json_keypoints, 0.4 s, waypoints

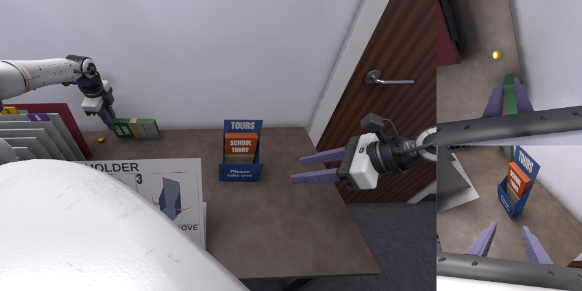R 521 92 927, -5 67 -74, 100 7 0, 60. L 338 773 841, 10 18 -98, 76 63 19, 22. Base. Head 40 45. Camera 133 53 1342, 54 45 -71, 64 -77 0
{"right": {"points": [526.7, 11.2, 1016.1, 481.4, 89.0, 927.3, 561.1, 94.7, 927.6]}, "left": {"points": [325.8, 752.3, 958.9, 353.5, 786.5, 845.4, 322.1, 760.4, 837.4]}, "base": [0.0, 0.0, 0.000], "head": [0.697, 0.786]}

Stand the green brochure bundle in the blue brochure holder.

{"right": {"points": [526.2, 10.7, 1016.4, 481.2, 88.6, 927.5, 560.9, 94.3, 928.1]}, "left": {"points": [343.3, 652.3, 1072.7, 369.1, 682.9, 959.1, 353.4, 671.1, 954.2]}}
